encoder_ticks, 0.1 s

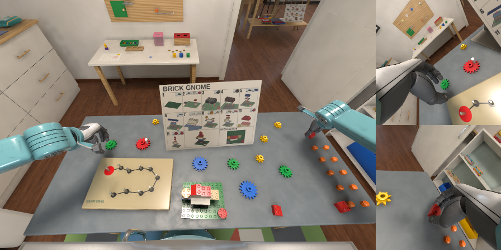R joints 54 57 -63 66 34 -63 84, 534 -562 75, 0 0 -100, 47 -89 0, 26, tips 15 26 125, 24 67 126, 6 68 125. L joints 40 73 -58 127 29 -65 71, 429 321 143, 0 0 -100, -99 -14 0, 38, tips 15 -20 125, 24 -73 125, 7 -73 125. Torso joints 321. Base. Head 0 52. Camera 139 0 630, 62 0 -78, 0 -100 0
2661,2692,1335,2799,2436,1330,3006,26,15,26,125,24,67,126,6,68,125,2503,2874,1388,3498,2378,1304,2858,38,15,-20,125,24,-73,125,7,-73,125,321,0,0,2048,2048,2635

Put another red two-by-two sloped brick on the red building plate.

2668,2706,1342,2822,2446,1309,2997,11,17,46,119,22,56,123,6,59,121,2503,2874,1388,3498,2378,1304,2858,38,15,-20,125,24,-72,125,7,-73,125,321,0,0,2048,2048,2635
